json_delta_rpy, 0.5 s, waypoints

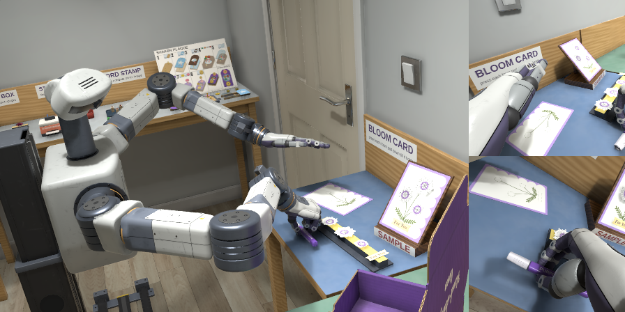R 568 -137 18, 0 21 -98, 100 1 0, 10, tips 15 34 124, 23 59 125, 6 58 125, -10 43 56, -22 42 51. L 632 26 127, 15 -59 -80, -85 33 -40, 29, tips 55 -104 74, 27 -143 97, 4 -153 102, -17 -145 97, -40 -123 85. Base. Camera 129 -1267 757, 22 90 -38, 95 -29 -13

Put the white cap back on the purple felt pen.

{"right": {"position": {"x": -0.1, "y": -0.1, "z": -0.1}, "grip": 0.16, "thumb": {"thumb_x": 0.0, "thumb_y": -3.6, "thumb_z": 0.2}, "index": {"index_x": 0.1, "index_y": 3.4, "index_z": 0.1}, "middle": {"middle_x": -0.4, "middle_y": 3.3, "middle_z": 0.3}, "ring": {"ring_x": -0.3, "ring_y": -0.5, "ring_z": 0.6}, "little": {"little_x": 0.4, "little_y": 0.0, "little_z": 0.0}}, "left": {"position": {"x": 0.0, "y": -0.1, "z": 0.0}, "thumb": {"thumb_x": 0.0, "thumb_y": -0.4, "thumb_z": 0.2}, "index": {"index_x": -0.1, "index_y": 0.2, "index_z": 0.5}, "middle": {"middle_x": -0.1, "middle_y": -0.1, "middle_z": -0.1}, "ring": {"ring_x": -0.6, "ring_y": 0.2, "ring_z": 0.3}, "little": {"little_x": -0.1, "little_y": 0.0, "little_z": 0.0}}}
